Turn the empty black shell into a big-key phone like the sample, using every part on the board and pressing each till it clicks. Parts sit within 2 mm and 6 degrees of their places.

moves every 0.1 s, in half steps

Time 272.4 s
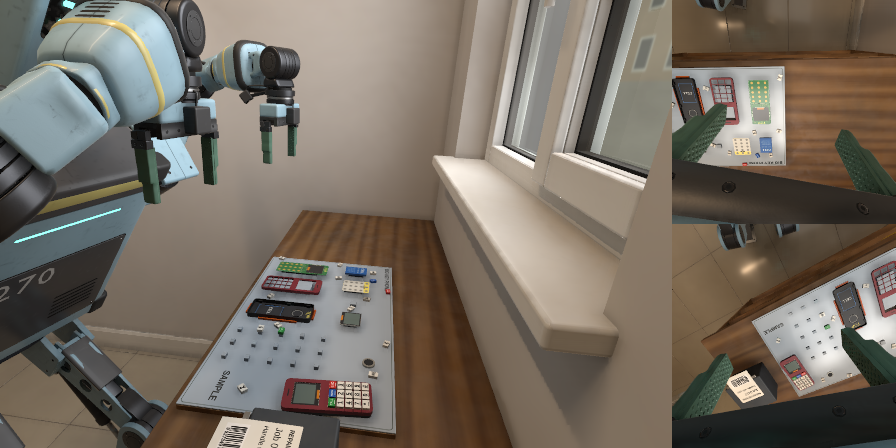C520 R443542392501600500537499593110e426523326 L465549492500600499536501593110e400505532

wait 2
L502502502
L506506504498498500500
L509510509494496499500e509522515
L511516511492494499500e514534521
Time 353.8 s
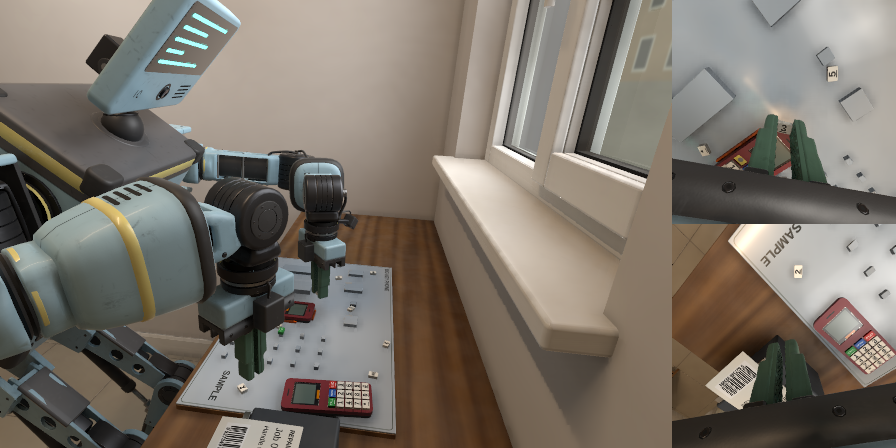C520 R475592355501600500561500579006e419545302 L490607429501600501545500411014e474558505

L384496456500592502500
L405498464500574502500
L433500475500552502500
L466500489500526502500
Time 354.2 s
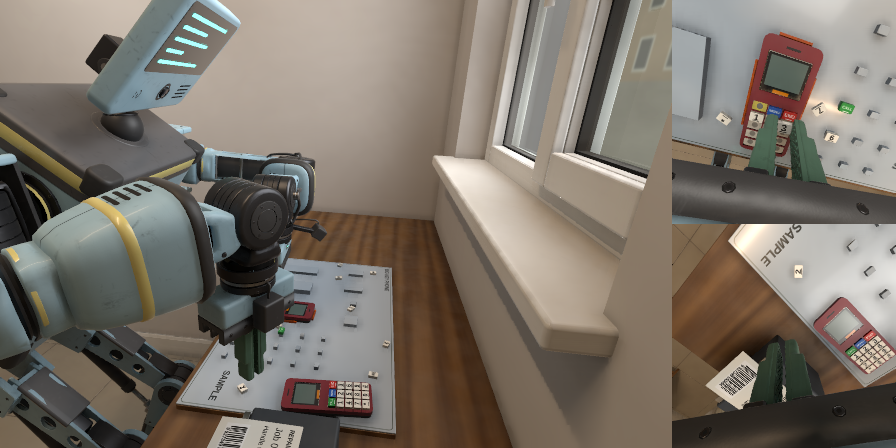C520 R475591355501600500561500579006e419545302 L470606422501600501491501400014e474559499

hold
hold
L502500500500500500500
hold
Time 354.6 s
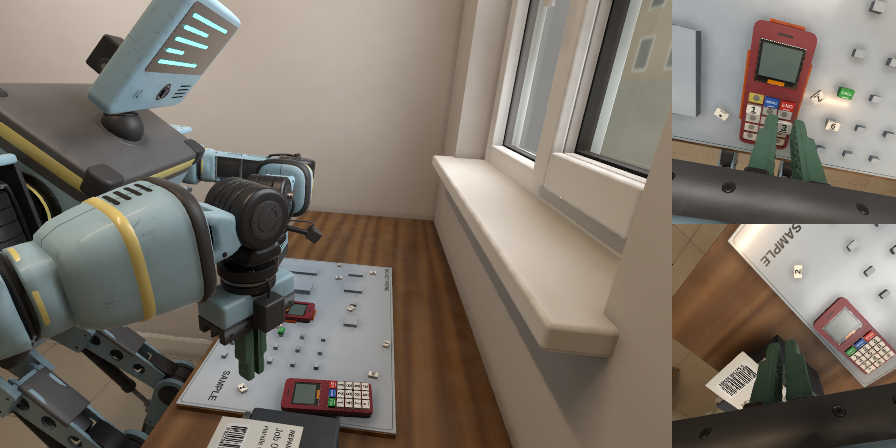C520 R475592355501600500561500579006e419545302 L468606422500600501487501401014e474559498

L500502500
L500512500
L502524498
L502524498
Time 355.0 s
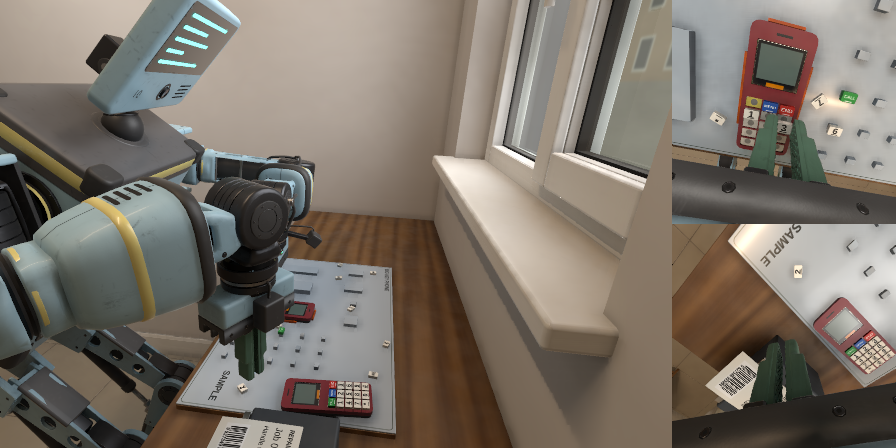C520 R475592355501600500561500579006e419545302 L469609421500600501487501401014e474561498

L500518500
L500510500
L500506500500500498515
L500502500500500500505
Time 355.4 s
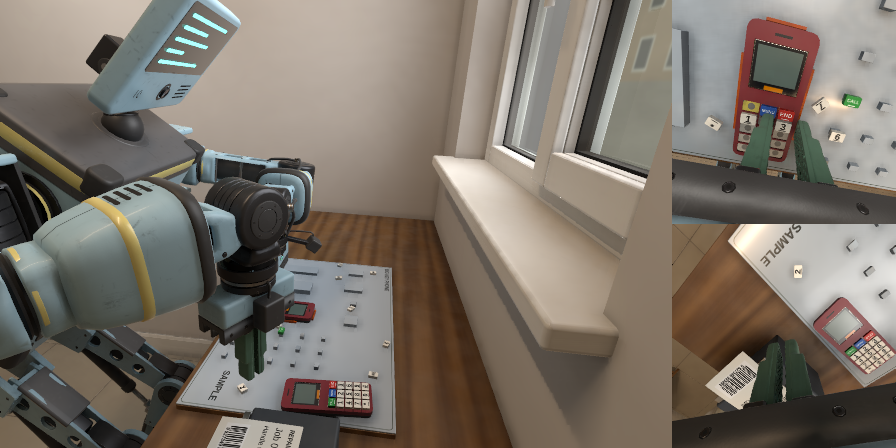C520 R475592355501600500561500579006e419545302 L469611421501600500487501401029e473562498

L500500500500500500500
L500496500
L500494500
L500494500
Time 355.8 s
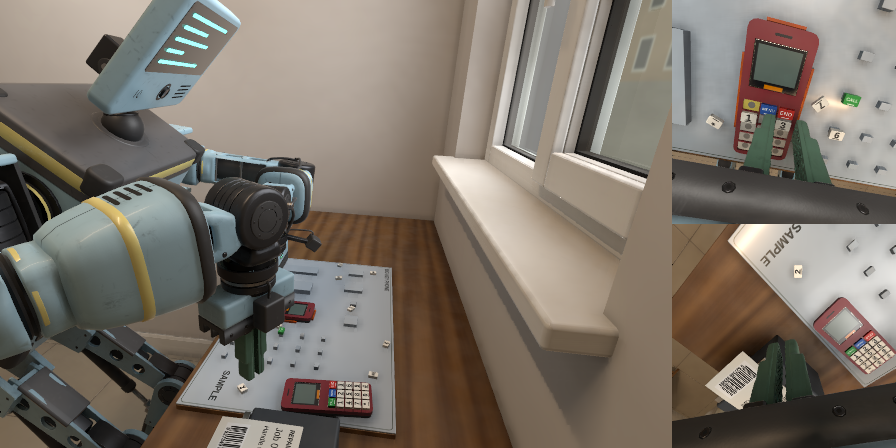C520 R475592355501600500561500579006e419545302 L469610421501600500487501401019e473562498

hold
hold
hold
L500500500500500500487
hold
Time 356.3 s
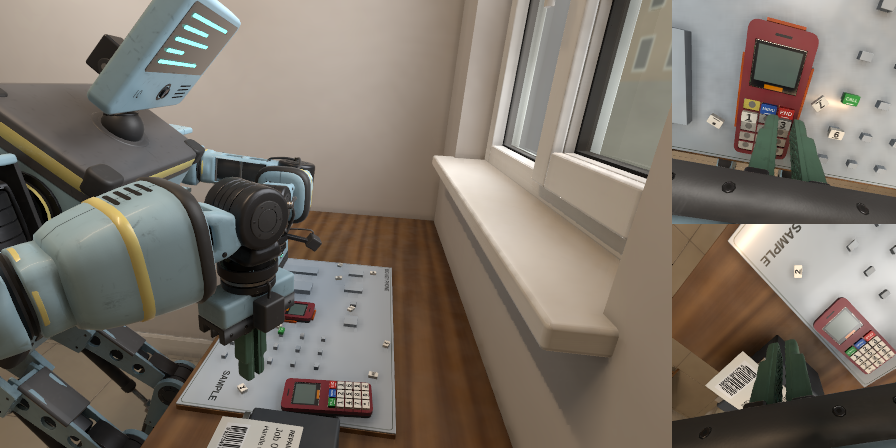C520 R475592355501600500561500579006e419545302 L469610421501600500487501401007e474562498

hold
hold
L500502500
L500506500
L500508500e500498502
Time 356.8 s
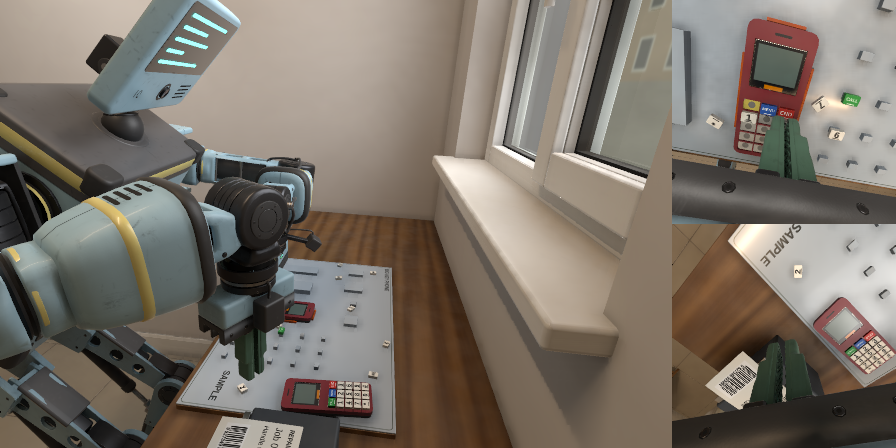C520 R475592355501600500561500579006e419545302 L469610421501600500487501401003e473562498

L500508500e500498500
L500506500e500500502
hold
hold
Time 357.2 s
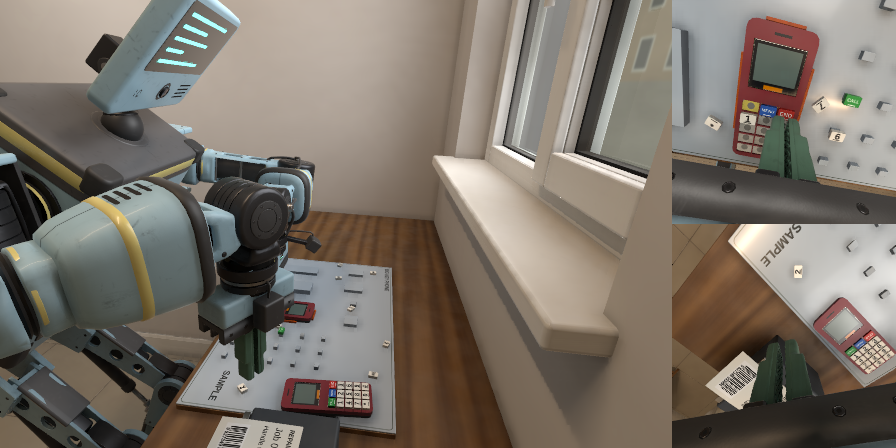C520 R475591355501600500561500579006e419545302 L469611421501600500487500401003e473561498

L500492500
L504478504500498500500
L517476515500486500500
L535484531500468500518
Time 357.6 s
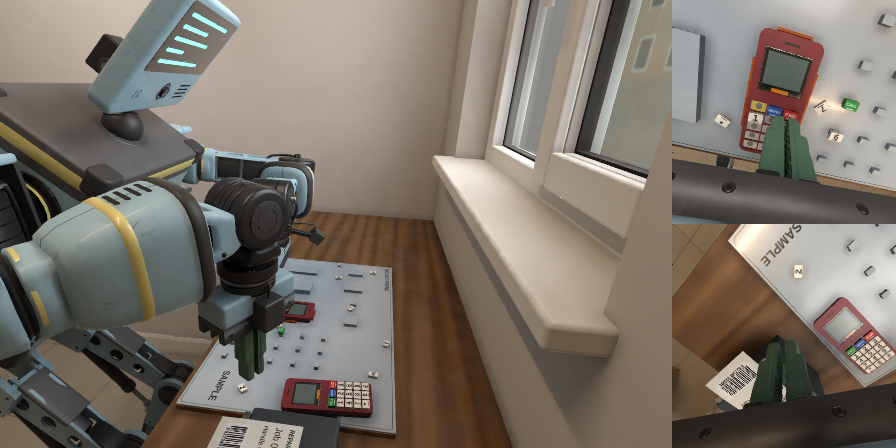C520 R475592355501600500561500579006e419545302 L471608423501600501494501400003e474560500

L560492554500446500500
L581496571500430500500
L589500579500424500500
L591502581500422500500e492494562
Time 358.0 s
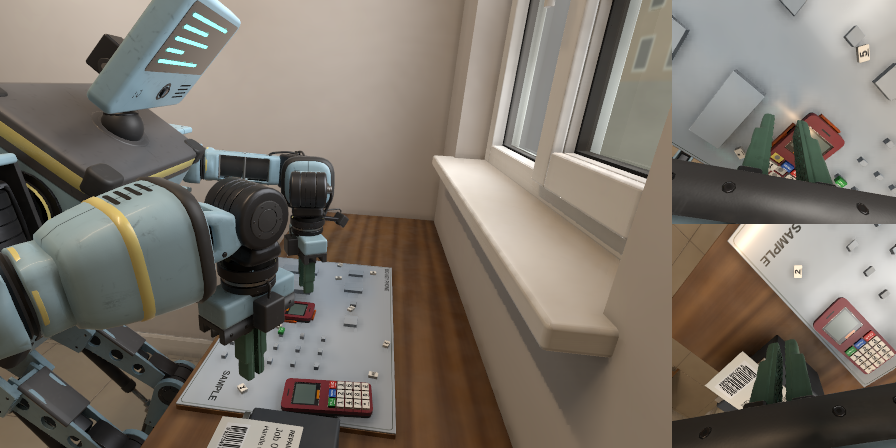C520 R475592355501600500561500579006e419545302 L488607438500600500544500410021e473560512

L591502581500422500500
L589500579500422500500
L589500579500422500500
L589502579500422500500
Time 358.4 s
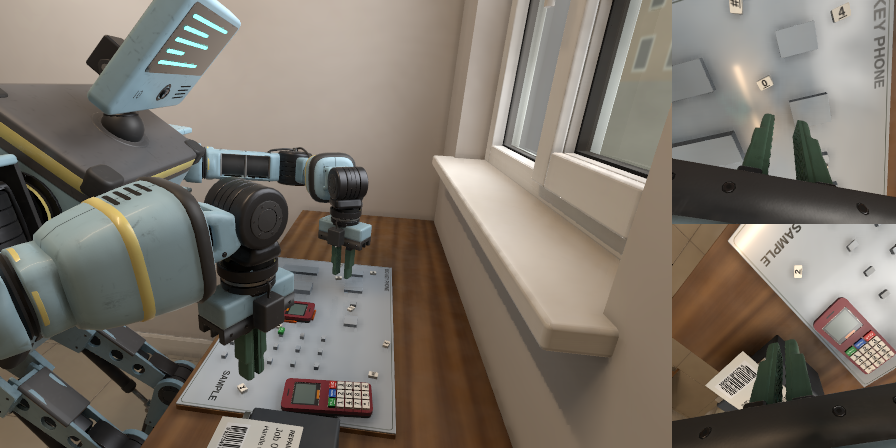C520 R475591355501600500561500579006e419546302 L508607455500600500586500450021e471559522

L589502579500422500500e493494522
L585502577502426500500e498488510
L568500561502442498500
L548500542500458498500
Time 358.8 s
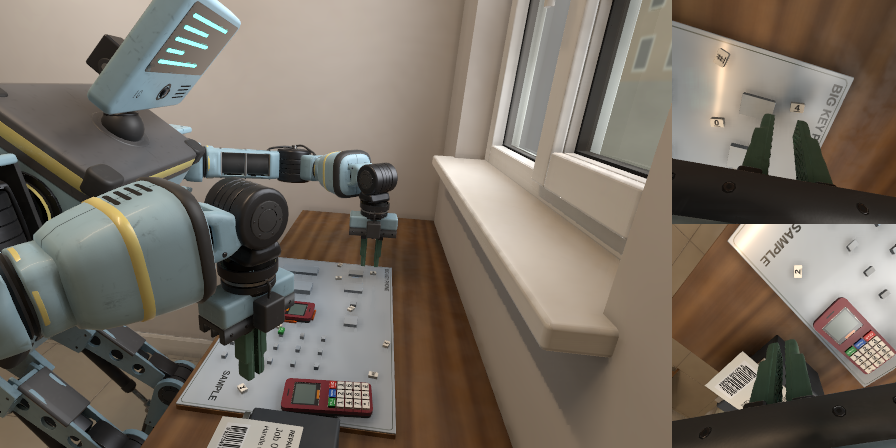C520 R475592355501600500561500579006e419545302 L524607470500600500600500497021e470558525

L525500521500478498500
hold
hold
hold
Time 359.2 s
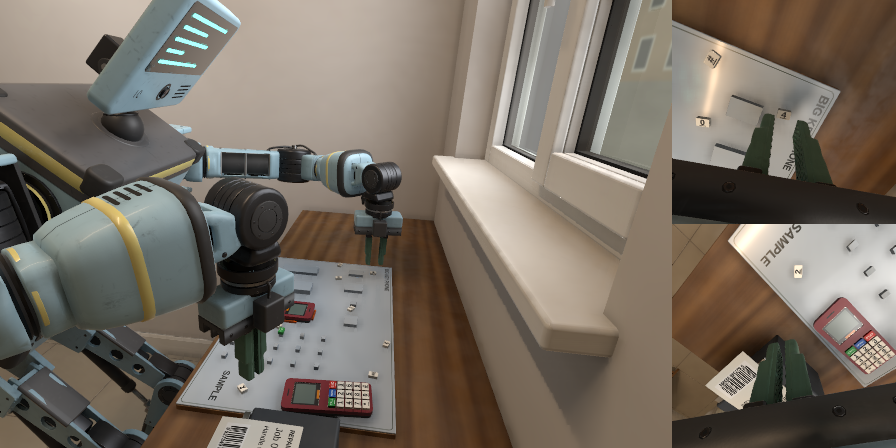C520 R475592355501600500561500579006e419545302 L526607472501600500600499503021e470558525

hold
hold
L500516500
L500532500
L500534500
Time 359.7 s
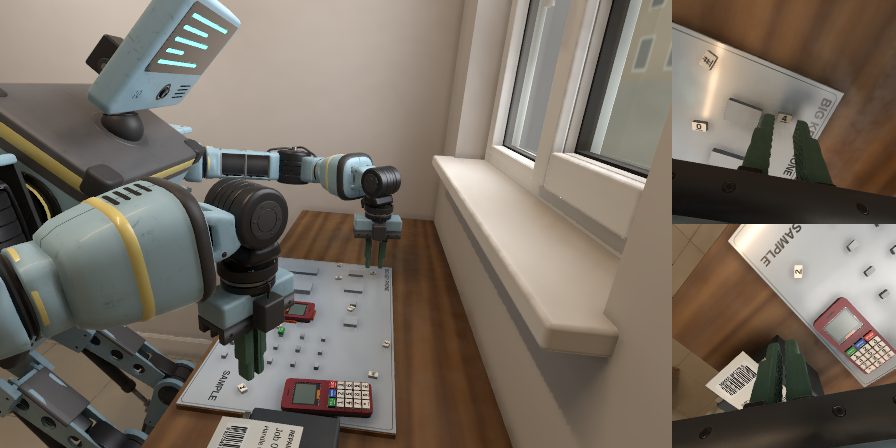C520 R475592355501600500561500579006e419545302 L526611472501600500600499503021e470560525

L502524500
L500514500
hold
L500500500
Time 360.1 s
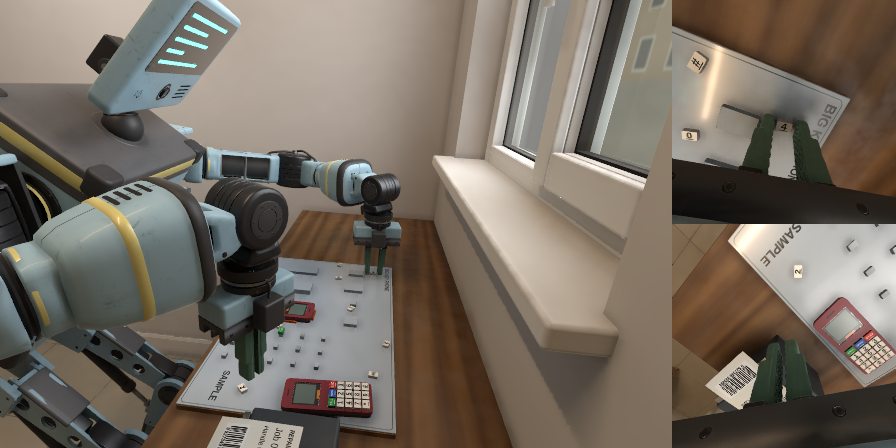C520 R475592355501600500561500579006e419545302 L526614472501600500600499503021e469562525

L500500500500500500489
hold
L500500500
hold
hold
L500500500500500500495
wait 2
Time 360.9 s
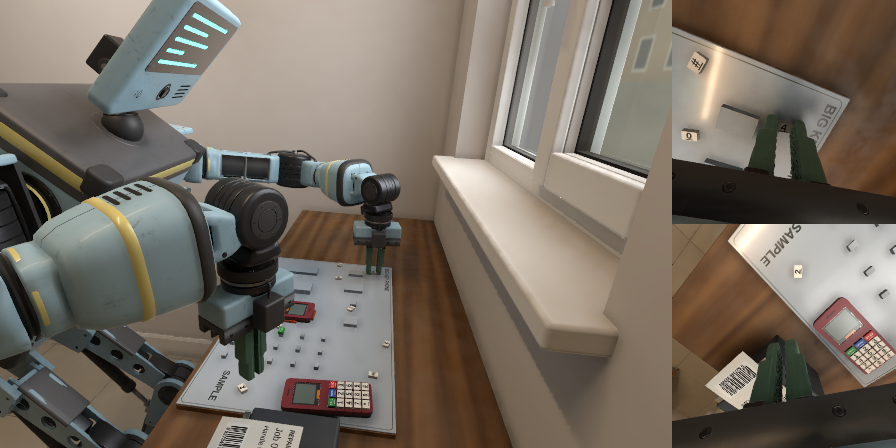C520 R475592355501600500561500579006e419545302 L526614472501600500600499503014e469562525

L500480500
L498464498500502500500
L482464487500514500500
L463478475500532500500
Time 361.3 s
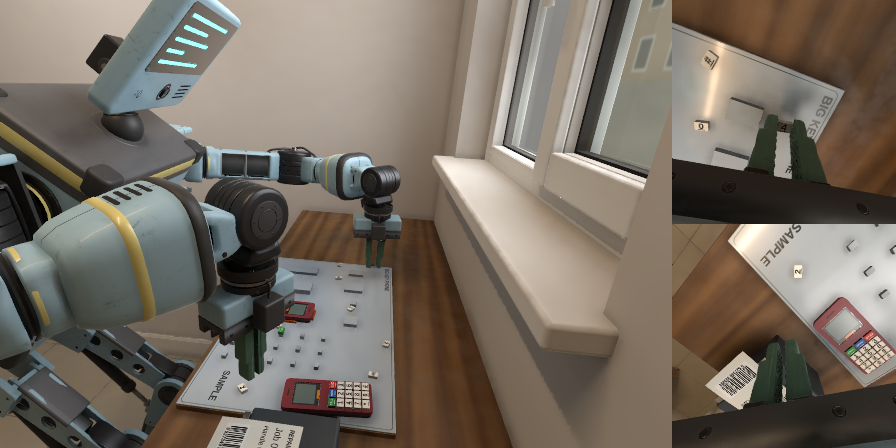C520 R475592355501600500561500579006e419545302 L524608471501600500600499498014e470559526

L438488456500552500500
L418494441500568500500e500498502
L408498435500576502500e502498494
L406498434500578502500e504498488
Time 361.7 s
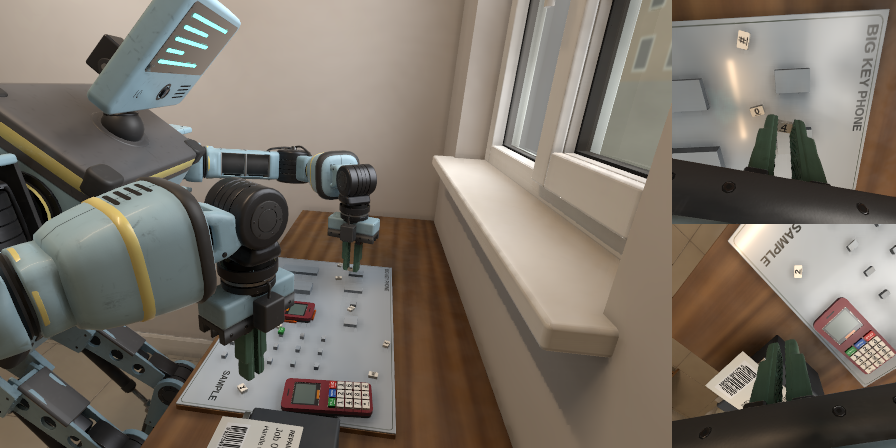C520 R475591355501600500561500579006e419545302 L508607459501600500589499454014e469559526

L406498434500580502500e507498480
L406496434500578500500
L406496434500578500500
L406498434500578502500
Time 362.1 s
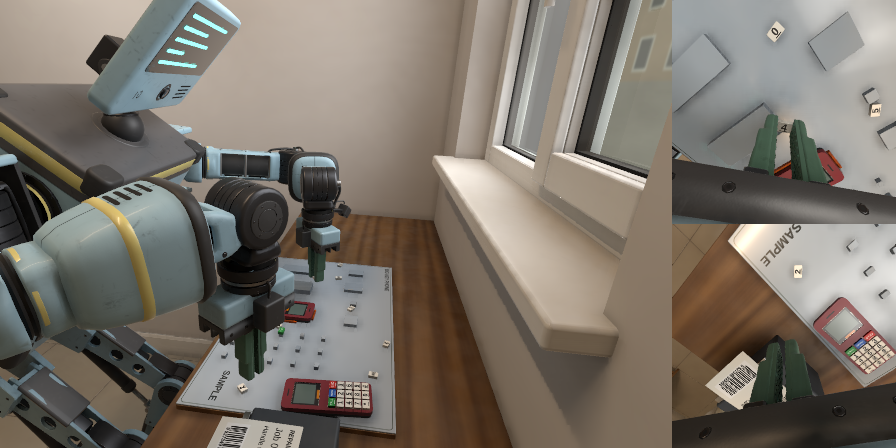C520 R475591355501600500561500579006e419546302 L488606445501600500548500412014e471559521

L408498435500578502500
L410498437500574500500
L428498449500560500500
L449500464500542502500e505494466
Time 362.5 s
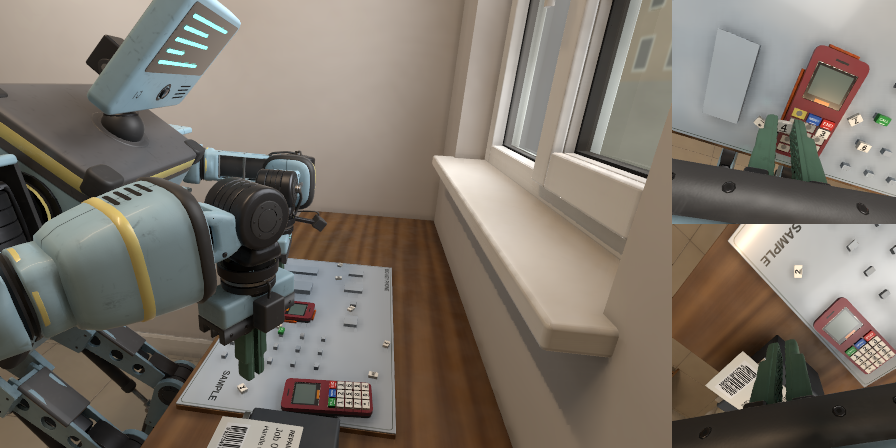C520 R475592355501600500561500579006e419546302 L470606433501600501497501400014e473560509

L475500481500522502500
hold
hold
hold
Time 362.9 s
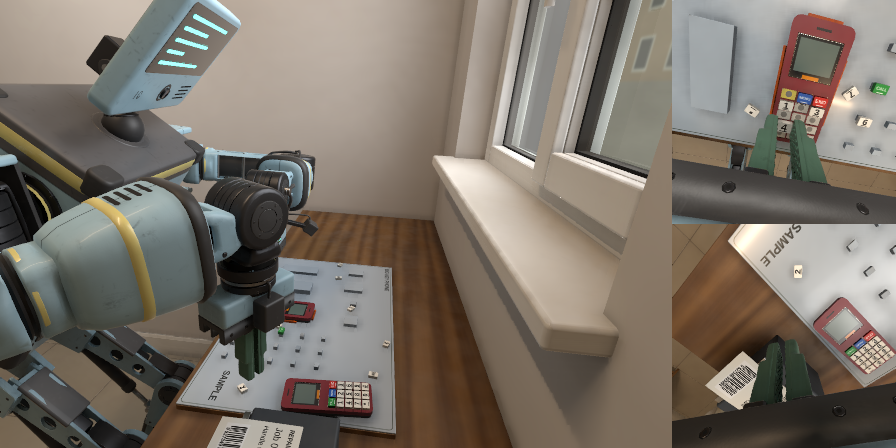C520 R475591355501600500561500579006e419546302 L466606430500600501487501401014e474559507

L500514502498498500500
L500526502
L500526502
L502518500
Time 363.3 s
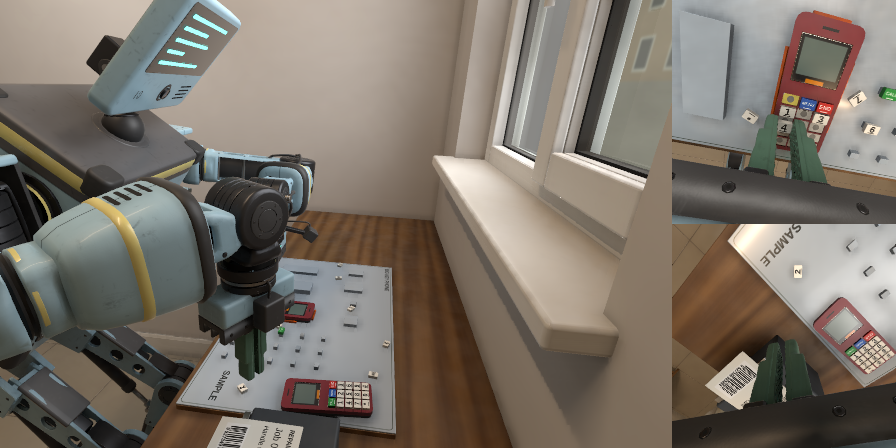C520 R475592355501600500561500579006e419546302 L466610431500600500487500401014e473561508

L500510500
L500504500500500500514
L500502500500500500505
hold
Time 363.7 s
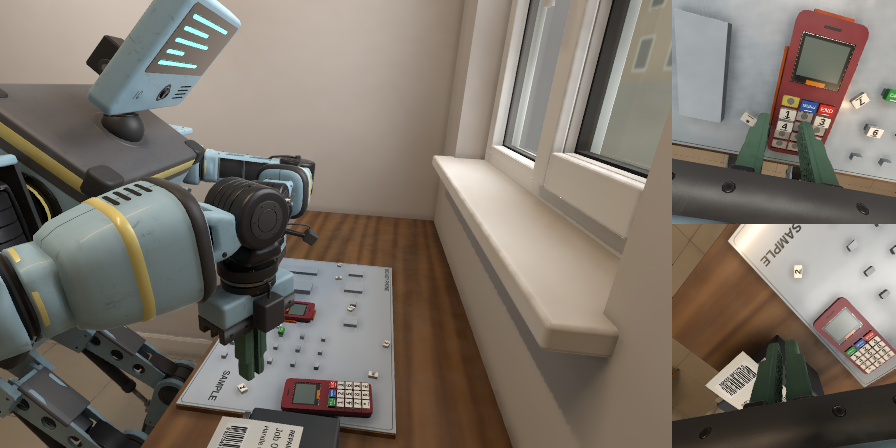C520 R475592355501600500561500579006e419546302 L466611431500600500487500401021e473562508

hold
L500498500
L500494500
L500492500
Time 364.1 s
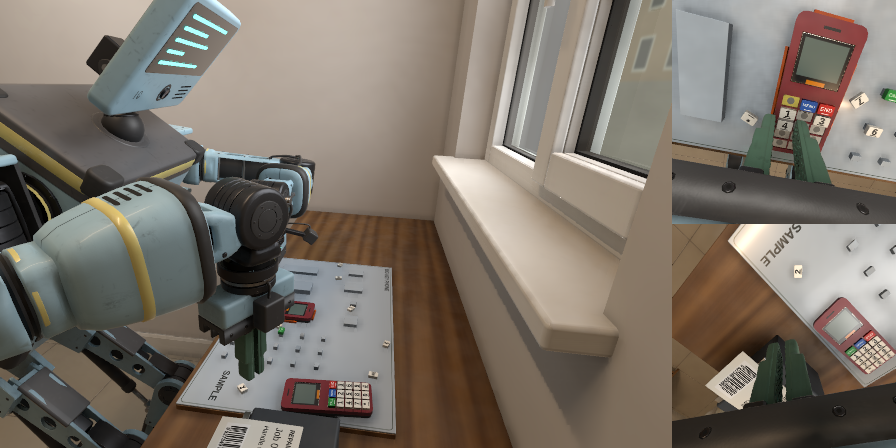C520 R475592355501600500561500579006e419546302 L466611431500600500487500401019e473562508

hold
hold
hold
L500500500500500500487
hold
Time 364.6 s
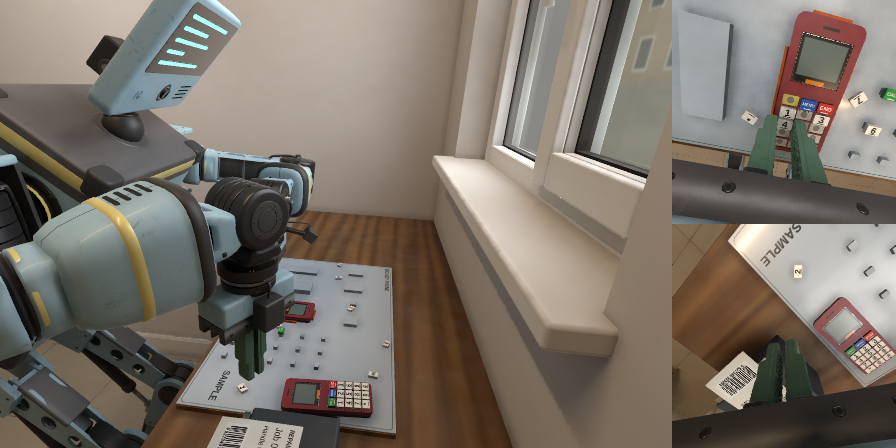C520 R475592355501600500561500579006e419546302 L466610431500600500487500401008e473562508

hold
hold
L500502500
L500506500
L500508500
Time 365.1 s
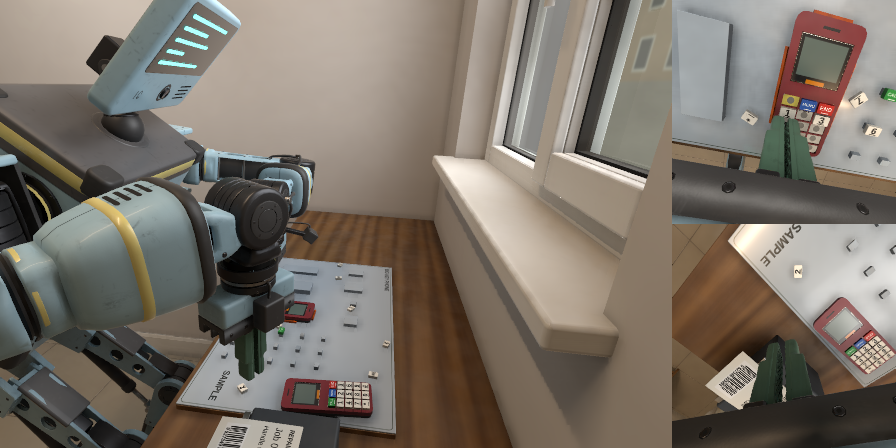C520 R475592355501600500561500579006e419546302 L466611431500600500487500401003e473562508

L500508500
hold
hold
L500492500
